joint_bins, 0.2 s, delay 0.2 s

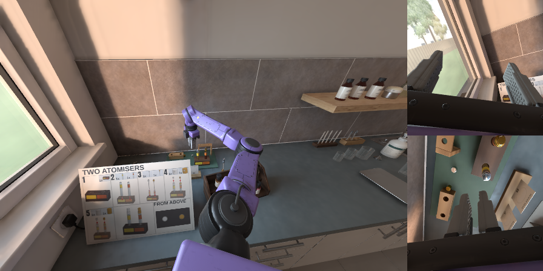R joints 106 107 85 84 41 120 66, 313 -702 156, 3 -6 -100, -76 65 -6, 15. L joints 157 91 76 138 119 24 -29, 344 143 593, 53 -82 23, -66 -56 -50, 94. Torso joints 822. Base. Head -75 33. Camera 74 -86 649, 22 -81 -54, -96 -26 0

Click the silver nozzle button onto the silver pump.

125 111 122 117 137 112 58 40 128 128 128 128 127 128 129 255 128 128 128 128 128 128
